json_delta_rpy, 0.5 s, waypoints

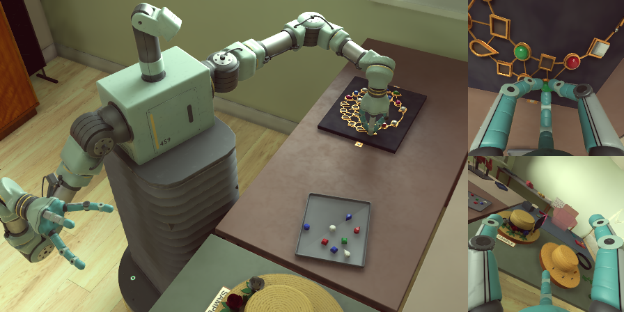R 314 -383 293, 90 43 -7, 43 -90 5, 142, tips 0 -82 147, 71 41 147, -71 41 147. L 319 616 34, 0 0 -100, 42 91 0, 11, tips 0 13 146, 12 -7 146, -12 -7 146. Base. Camera 1154 -557 1222, -60 43 -68, 62 78 -6

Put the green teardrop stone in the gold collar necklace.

{"right": {"position": {"x": 0.1, "y": 0.2, "z": 0.0}}, "left": {"position": {"x": 0.3, "y": -0.1, "z": 1.6}, "grip": 0.14, "thumb": {"thumb_x": 0.0, "thumb_y": 3.9, "thumb_z": 0.2}, "index": {"index_x": 3.8, "index_y": -2.1, "index_z": 0.3}, "middle": {"middle_x": -3.9, "middle_y": -2.3, "middle_z": 0.4}}}
